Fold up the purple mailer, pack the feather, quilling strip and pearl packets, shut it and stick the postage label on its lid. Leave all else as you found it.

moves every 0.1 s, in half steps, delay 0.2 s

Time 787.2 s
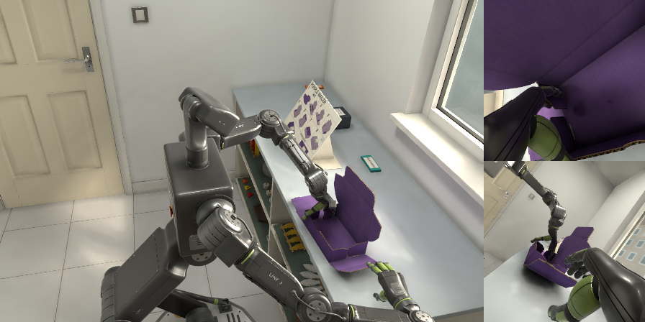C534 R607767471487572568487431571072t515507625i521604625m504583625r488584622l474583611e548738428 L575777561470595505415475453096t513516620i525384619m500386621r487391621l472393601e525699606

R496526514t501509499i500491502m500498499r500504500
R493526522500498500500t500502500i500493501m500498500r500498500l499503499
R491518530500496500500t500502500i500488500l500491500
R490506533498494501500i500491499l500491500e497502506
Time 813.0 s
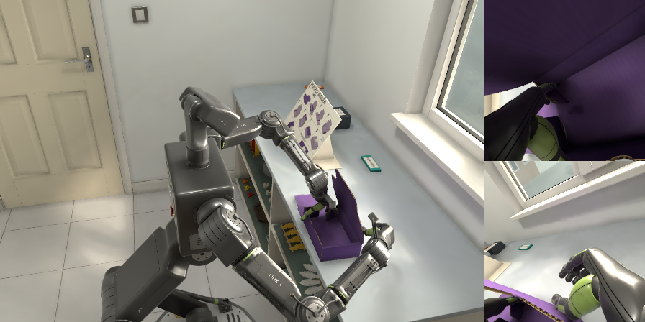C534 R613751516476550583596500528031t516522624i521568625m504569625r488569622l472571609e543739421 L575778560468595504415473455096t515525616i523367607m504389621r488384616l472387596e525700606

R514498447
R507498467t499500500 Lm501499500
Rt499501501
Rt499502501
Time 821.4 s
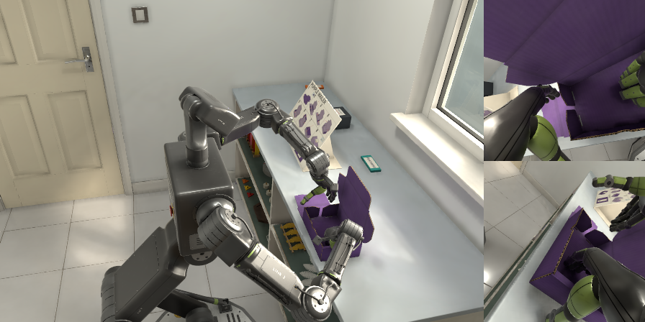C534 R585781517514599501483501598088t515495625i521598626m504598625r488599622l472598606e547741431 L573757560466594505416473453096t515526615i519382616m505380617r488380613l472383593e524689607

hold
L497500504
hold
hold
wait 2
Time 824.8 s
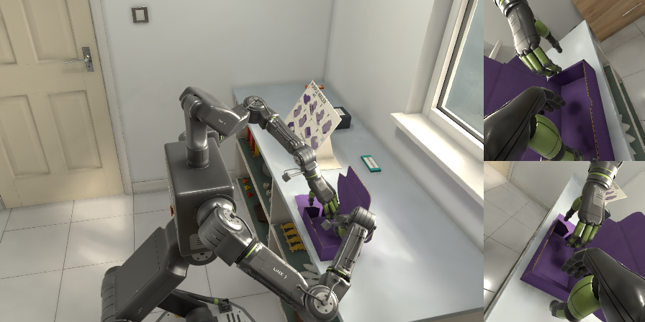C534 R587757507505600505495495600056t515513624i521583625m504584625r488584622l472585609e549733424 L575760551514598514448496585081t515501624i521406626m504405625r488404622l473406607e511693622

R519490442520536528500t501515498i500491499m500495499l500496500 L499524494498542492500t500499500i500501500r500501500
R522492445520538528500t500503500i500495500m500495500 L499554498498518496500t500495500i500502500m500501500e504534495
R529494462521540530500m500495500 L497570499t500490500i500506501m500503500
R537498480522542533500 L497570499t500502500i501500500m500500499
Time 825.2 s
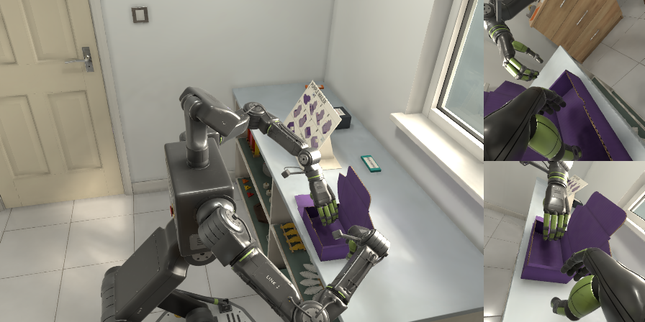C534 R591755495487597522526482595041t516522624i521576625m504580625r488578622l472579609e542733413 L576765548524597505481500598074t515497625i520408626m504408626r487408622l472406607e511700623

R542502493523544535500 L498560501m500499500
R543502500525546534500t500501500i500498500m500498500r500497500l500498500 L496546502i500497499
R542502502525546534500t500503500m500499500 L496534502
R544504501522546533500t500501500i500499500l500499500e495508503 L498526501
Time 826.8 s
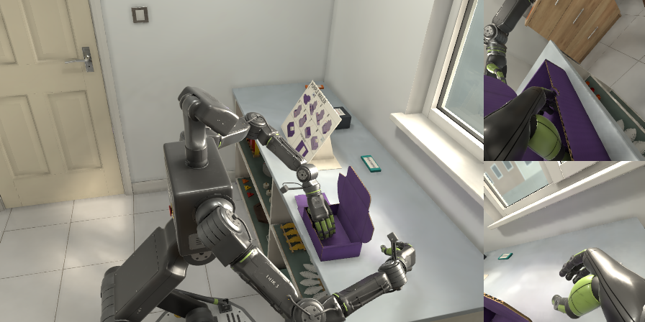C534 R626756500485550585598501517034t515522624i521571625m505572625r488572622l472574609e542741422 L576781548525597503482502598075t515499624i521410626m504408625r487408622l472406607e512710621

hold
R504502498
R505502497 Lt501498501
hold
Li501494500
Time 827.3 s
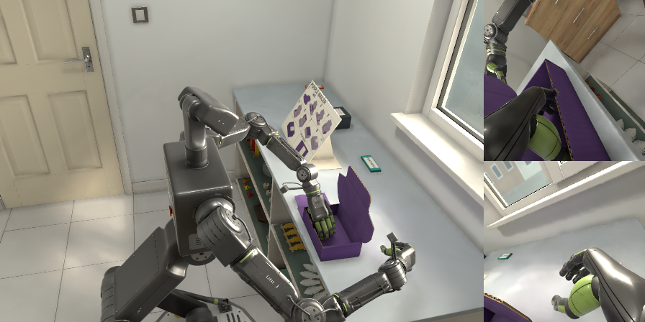C534 R627756500485550585599500517035t515522624i521572625m505572625r488572622l472574609e542741422 L576781548525597503482502598075t515498624i521409625m504408625r487408622l472406607e512710621

Lt501498501
R500500504
R496500522 L496526502i501493499
R493502542 L496524502
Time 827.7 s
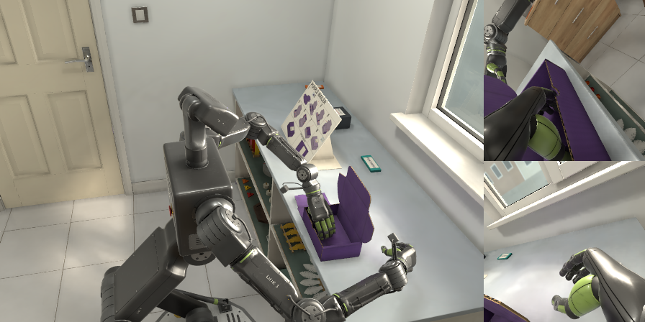C534 R627756500485550585599500517035t515522624i521572625m505572625r488572622l472574609e542741422 L576781548525597503482502598075t515498625i521409626m504408625r487408622l472406607e512710620

R492504552 L496522502
R487504548499500498500e506502511 L497520504
R470500525e492500486
R455500501e478500464 L496518502t501499500
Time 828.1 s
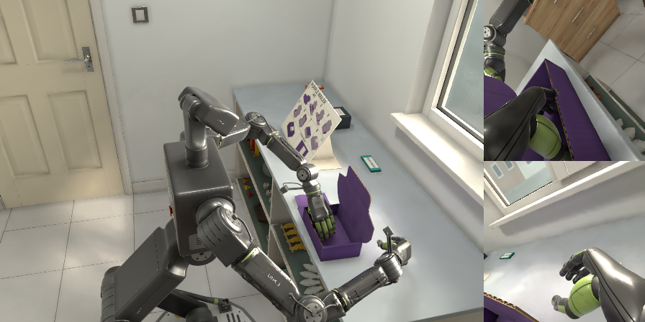C534 R625757508485550585598500517035t515522624i521572625m505572625r488572622l472574609e544742425 L576781548524597504482501598075t515498625i521407625m504408625r487408622l472406607e512710620

R446500493 Li500499500
R444500498 Lt500496500i500504501m500502500
R447498511503500501500 L496518502t500491501i500507501m500503500
R452492521
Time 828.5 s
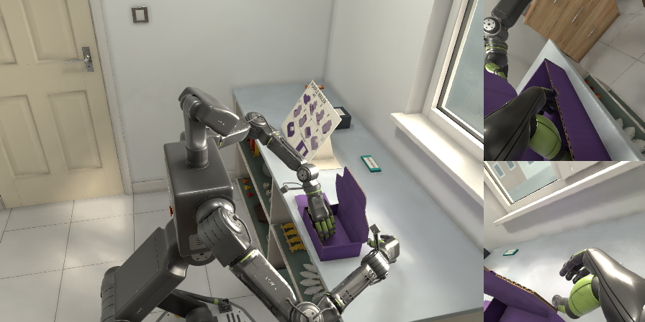C534 R616758509485551585599500517034t514523624i521572625m505572625r488572622l472574609e540742419 L576781548524597504482501598076t515498625i521406625m504408625r487408622l472406607e512710620

R463484533 Lt500492501m500501500
R476476545t503498501i500497500m499496500r500497500l500497500 Lt500493500
R486474546t505502501m500498500 Lt501493500
R494478540t506511498i500493499m500497499r500496500l500495500
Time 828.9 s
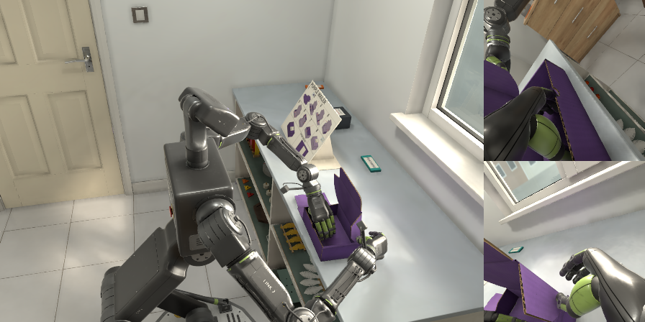C534 R607756514486550585599500517029t510528623i521572625m504572625r488572622l472574609e537742415 L576781547524597504482501598074t514498625i521408625m504411625r487408622l472406607e512710620

R499484528t506521494i500489497m500495498r500497500 Lt501494500i500503500
R502488521500500500500t505520493i500489497m500494498r500496500l500496500 Lt501496500m500499500
R507490517t503511497i500492498m500496499r500496500l501496500 Lt501497501i501503501
R506490515i500491498m500496500 Lt501498501i502502501
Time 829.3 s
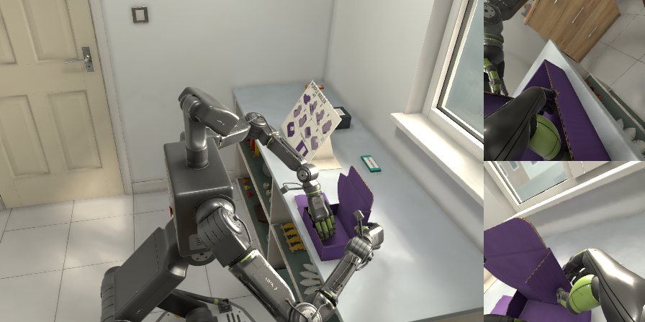C534 R606752520485550585599500517013t514538621i521565624m504566624r488567622l472569609e539743419 L576781548524597504482501598073t514497624i519408625m504411625r487408622l472406607e512710620

R505490513t502508498i500490498m500496500r500497500l500497500 Lm500499500
R504490512t502510496m500496499 Lt500497500
R505492509t503513495i500490497m500495499r500497500l500497500 Lt500493500i502503500m500501500
R504492507t503514495i500490497m500495499 Lt500490500i502504500
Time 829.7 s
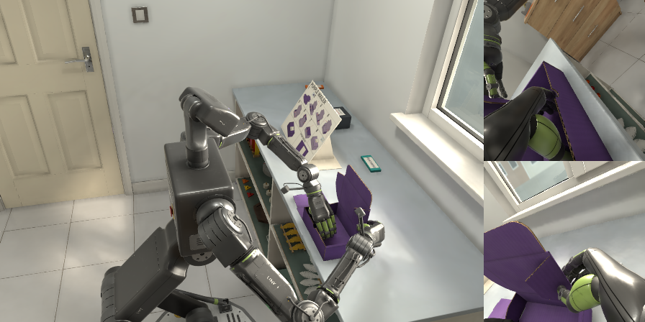C534 R608752522485550585599500517007t514540621i521561624m504563624r488563622l472565609e541743421 L577781548525597504481501598074t515499625i518409625m504410625r487408622l472406607e513710620

R504492507t503515494i499490497r500496498l500498500 Lt500491501
R504492507t503517493i499490497m500496499r500495498l500498500 Lt501494501i503503501
Rt502517493i499490497m500496499l500498500 Lt501495501i503502501m500499500
Rm500496499r500498500l500498500 Lt501496500
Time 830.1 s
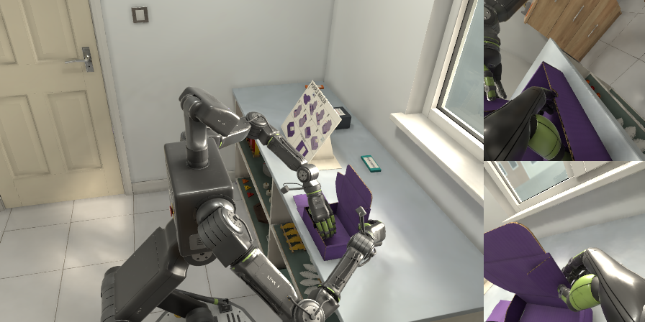C534 R608752523485550585599500517002t514542621i520558623m504560623r488560621l472562609e541743422 L576781548525597504481501598074t514498625i518409625m504410625r487408622l472406607e512710620

Rt502517493i500490497m501495499l500498500 L492518502t501497500i503501500
Ri500489496l500498500 Lt501496500
R497494499r501497499 Lt501496500
R497494495t502512495i500492498m500496499r500498499 Lt501497501m500499500
R497494490t500504498i500497499m500499499r500499500
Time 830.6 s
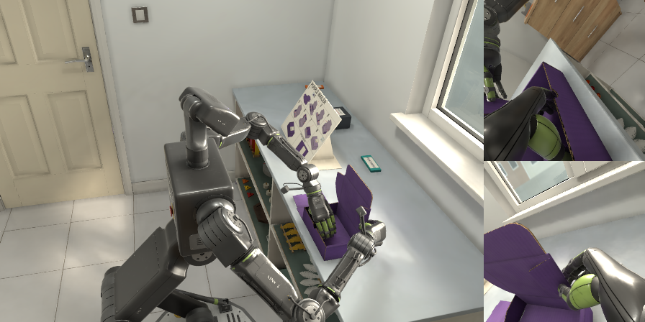C534 R609752523485550585599500517000t514543622i520557624m504558624r487559621l472559609e541743423 L577781548525597504481501598074t514499624i518409625m504410625r487408622l472406607e512710620

R498494488t500499500i500501500m500501500r500501500l500502500 Li502501501
R501494486t500498500i500503500m500503500r500504500l500504500 Lt501498500
R500496484t500502499i500500499m500500499r500501500l500502500 L493518504501502502500t501497500
R500498484t501501499i500501499m500501499r500503500l500502500 Lt501494500i502503501m500501500
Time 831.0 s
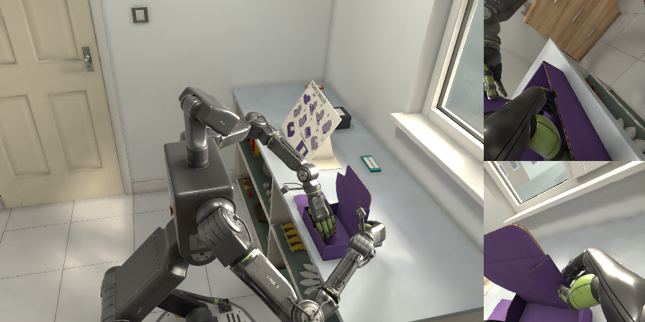C534 R608751522485550586598500517004t513540622i520559624m504559624r487559621l472559609e541743421 L576781548525597504481501598074t514498625i519408625m504409625r487408622l472406607e513710620

R501500486t501495500i500505500m500505500r500507500l500508500 Li502503500
R501500481t502488501i500509501m500508501r500508500l500509500 Lt501496500
R503500476t502485502i501509501r500506500l500508500 Lt501497500i502502500
R505500468t501490502i501504501m500504501r500504500l500505500 Lm500499500
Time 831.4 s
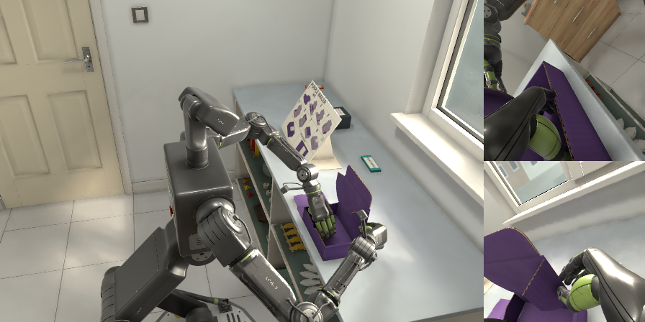C534 R608751518485550586599500517009t513538622i520562624m504562624r487563621l472563609e540742419 L576781548525597504481501598074t514497624i519408625m504409625r487408622l472406607e512710620

R507500458 Lt501498501
R508500448t500499500 Li502501501
R511500444
R506498465 Lt501499500
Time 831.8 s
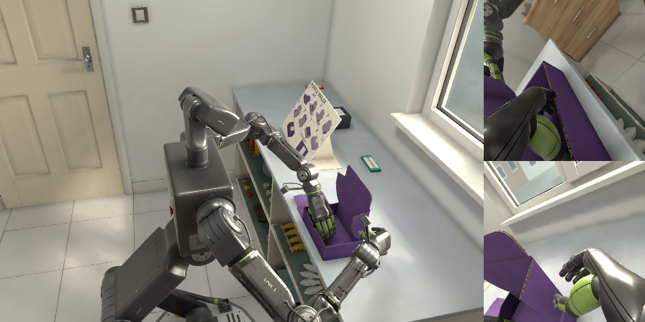C534 R609751511485550586599500517031t515524625i521570626m504569625r487570621l472572609e538740414 L576781548525597504481501598074t514498624i519408625m504409625r487408622l472406607e512710620

Lt501496500i502502500
Lt501492500i502503500m500501500
Lt501493501
Lt501495501i502503501
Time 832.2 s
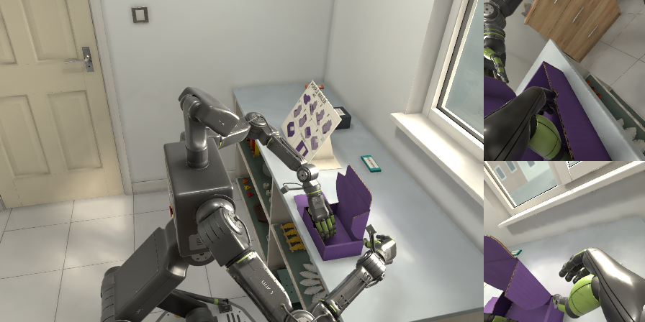C534 R611751503485550586599500517031t515524624i521570626m504570625r487571621l472572609e535739411 L576781548525597504481501598075t514498624i519409625m504409625r487408622l472406607e512710620

Lt501496501i502502501
Lt501497500m500499500
R496498502
Lt501495500i502503500m500500499
Lt501496500i502502500
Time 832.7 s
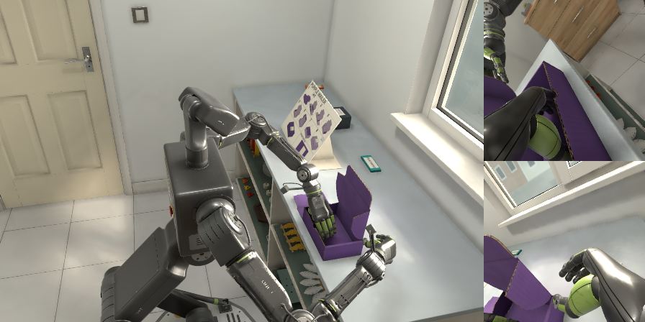C534 R611751503485550585598500517031t515524624i521570626m504570625r487571621l472572609e536739411 L576781548525597504481501598074t514498625i519408625m504409625r487408622l472406607e512710620

Lt501497500
Lm500499501
L489500501t501498501i502501501
L484468500e496470509
L480426497t501500500
L478392496t500502500i500499500
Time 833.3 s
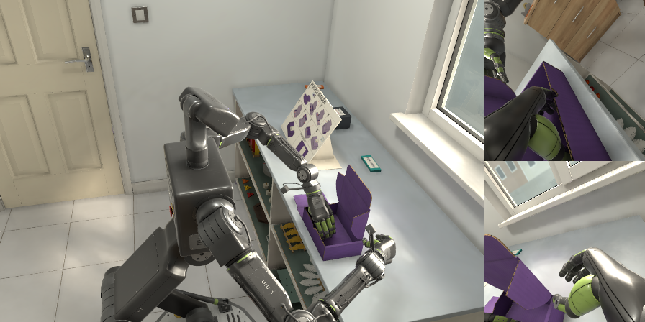C534 R611751503485550585599500517031t515524624i521570626m504570625r487571621l472572609e535739411 L576781548524597504482501598074t514497624i519408625m504409625r487408622l472406607e512710621

R469490501496492493500t500497500i500502500m500503500r500502500l500502500 L454394504
R420478504487478480500e484476466 L422412519497500504500
R389472510480468472500t500496500i500504500m500504500r500504500l500504500 L407428534495500507500t500498500m500501500r500502500l501503501
R384472512478464468500 L417438545493500508500t501486500i500506500m500504499e421476547
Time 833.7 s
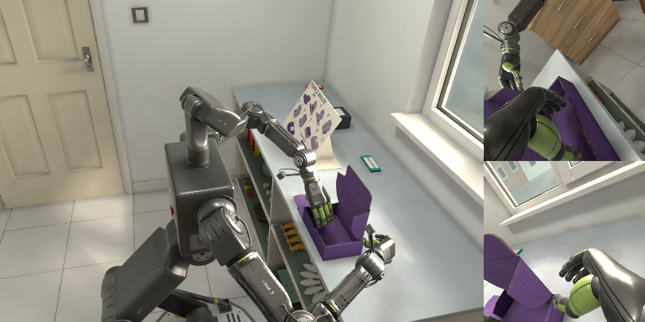C534 R608751503484551585598498520032t515523624i521570626m504570625r487571621l472573609e534738409 L570762548524597504482500598075t515498625i521408626m504408626r487408622l472406607e508698625

R395476516478462468500t500496500i500504500m500504500r500504500l501504500 L443448558491500509500t500497500i500503500m500504500r500504500l500504501e425490538
R412480518478460468500 L470460571491500512500t500500499i500503500m500503500l500502501e431504533
R429484525478460467500t500495500i500504500m500504500r500504500l500505500 L500476584491500512500t500503499i500499499m500501500r500505500l500504501e450508520
R444488528478460467500m500503500 L526496595491500512500t501490500i500504500m500502500e472514511
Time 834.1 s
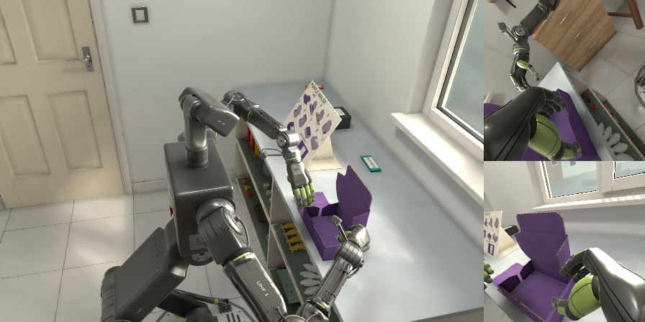C534 R584746505478568570587482545040t515519624i521575626m504575625r487575621l472577609e530731400 L552748557520598500482504598063t515490625i521412626m504412625r487410622l473409608e491693636

R455492531478458467500t500495500i500505500m500505500r500505500l500505500 L543516597490500510500t500496500m500505500r500504500l500504500e496524502
R462490534477458465500 L553534594491500509500t500492500i500505500m500503500e516524496
R466494534477458465500t501495500i500505500m500505500r500505500l500504500 L554556587493500508500t501481497i500512499m500507499e528528489
R470498532477458465500 L550574575493498508500t500502500i500501500m500501500
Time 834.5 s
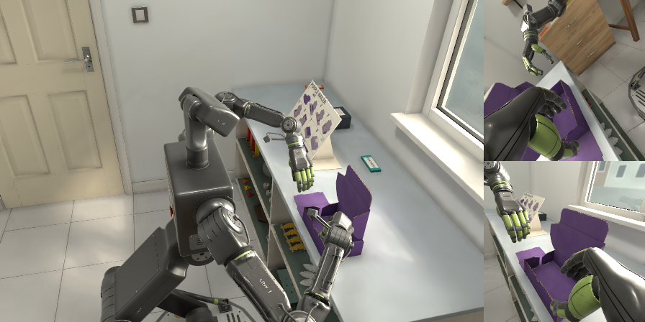C534 R572744510479584549563473573050t514514624i521579626m504580625r487580621l472583610e534730403 L556747576512599492481510598058t516487625i521415626m504415625r487415622l473414609e484697639

R480506535477458465500t500495500i500505500m500504500r500505500l500504500 L547588566495498507500t499506500i501500500m500502500r500503500l500502500
R494516540477460465500r500503500 L547598561496500505500t499510501i500497500
R514528543478460464500t500495500i500505500m500505500r500505500l501502499 L534580546
R531538545478458464500r500503500l500502499 L513538520
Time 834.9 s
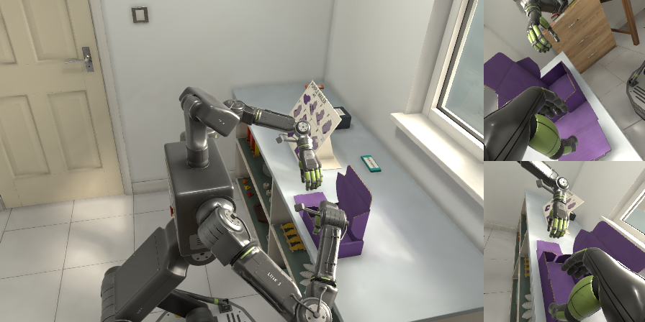C534 R566745517492596527529476593061t515509624i521585626m504585625r487585621l472588609e544730414 L568762594505599486480515597050t515484624i521420625m504419625r487417622l472416609e492705635

R546550548477460465500t500495500i500504500m500505500r500505500l500505498 L502504504502498499500
R561560551477460465500r500503500l500504499
R554566541482468471500
R526570518 L499498498
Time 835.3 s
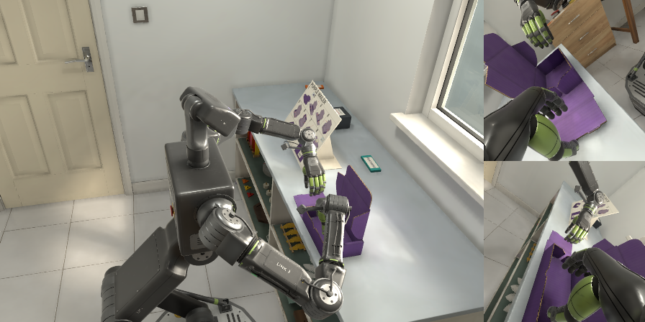C534 R574754527512599510494491599071t515504624i521590626m504590625r487590621l472591608e553730430 L572773600504599484480516597053t515487624i521419625m504419625r487419622l472417609e497711632

R504570500500498496500
R497566495
R498556496502500499500
R497546499
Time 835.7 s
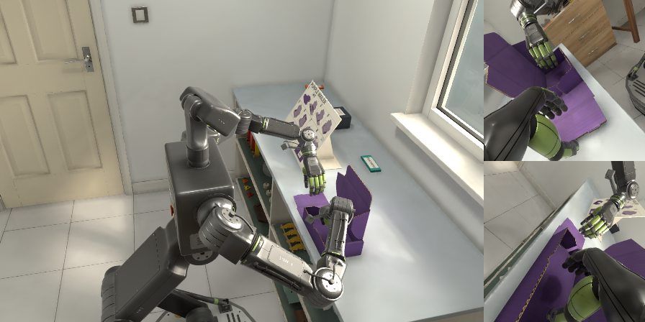C534 R582770533523597504479501598075t515502624i521591626m504592625r487592621l473594608e554734438 L572773600504599485479516597053t515487624i521419625m504419625r487419622l472417609e497711632

R497536499
R499528498
R498520496
R499520494i500502500
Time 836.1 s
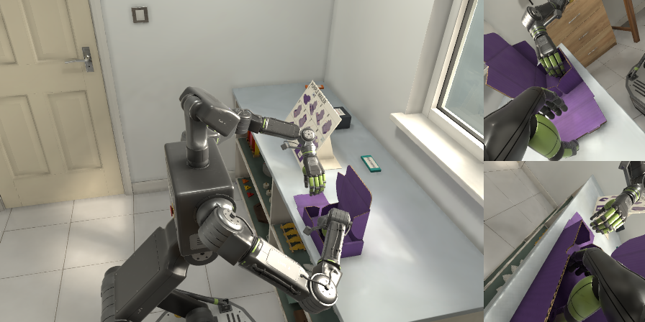C534 R582780533524597505479500598075t515502624i521591626m504592625r487592621l473594608e552739438 L572773600504599485479516597053t515487624i521419625m504419625r487419622l472417609e497711632

hold
Ri501502500
hold
Ri501503500
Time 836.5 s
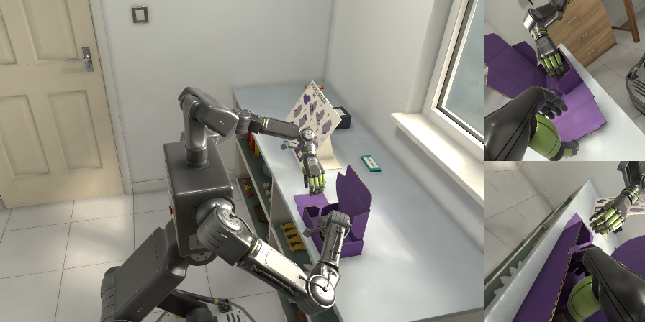C534 R582781533524597507479498598074t515502624i520590625m504592625r487592621l473594608e551739438 L572773600504599485479516597053t515487624i521419625m504419625r487419622l472417609e497711631

Ri502503500
L502498499
Ri502504500
Rt501500501
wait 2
Rt500499500
Ri502504500 Lt500503500i500497501m500505498r500501500
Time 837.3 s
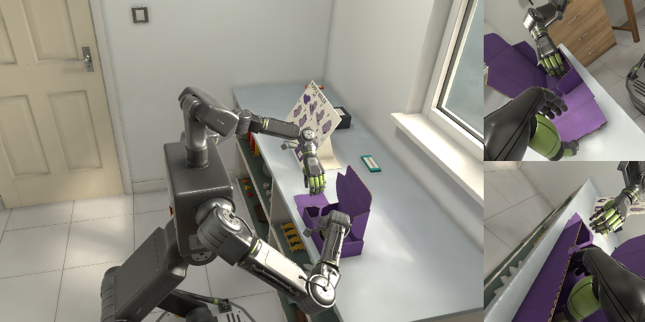C534 R582780533524597507479498598074t515502625i521591625m504592625r487592621l473594608e551739438 L572773600504599485479516597053t515487624i521419625m504419625r487419622l472417609e498711631

Ri502505500 Lt500510501i498488501m500518489r501515495l501506500
Lt500519500i496481500m501530472r501534478l504527493
Rt500499499i502505499 Lt500521499i495481498m502529459r502536458l506542473
Lt500515498i496488497m502515466r503521456l505533457
Li498495498m501506480r502507473l503515463
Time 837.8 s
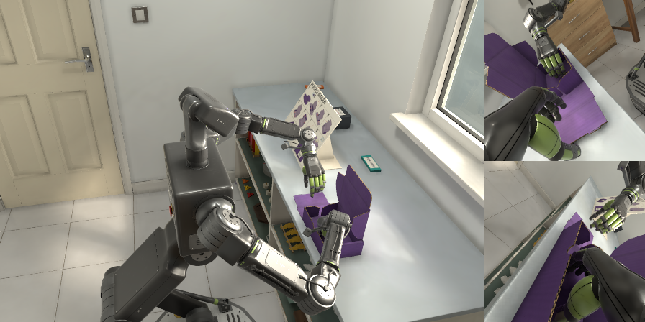C534 R582780533524597507479498598074t515503625i521591626m504592625r487592621l473594608e551739438 L572773600504599485479516597060t515498625i519406626m504440611r487438614l474428608e498711631

Rt500498500i501505500 Lm500501492r500501490l500500481
Ll501500495
Lr500500496l500499496
hold
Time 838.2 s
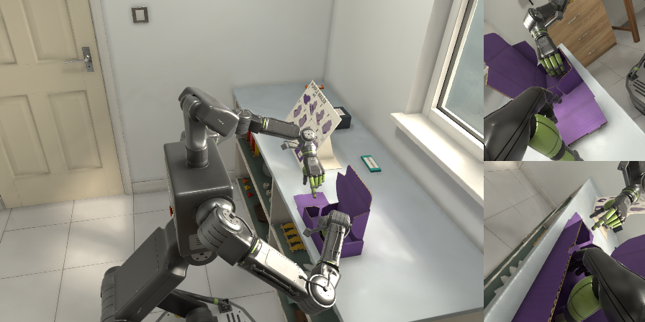C534 R582781533524597507479498598074t515502624i521591625m504592625r487592621l473594608e551739438 L572773600504599485479516597072t515512623i515395624m506456576r490460571l478461564e498711631

Ll500500498
Rt499498500i502506500
hold
hold
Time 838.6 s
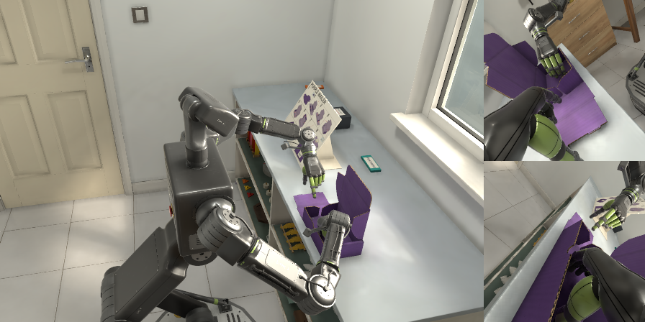C534 R582781533524597507479498598074t515502624i521591625m504592625r487592621l473594608e551739438 L572773600504599485479516597073t515512623i515394623m506456575r490460567l478461560e498711631

hold
hold
Ri501506499
hold
Rt501500500
hold
hold
Rt501501500
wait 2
Ri501505500
hold
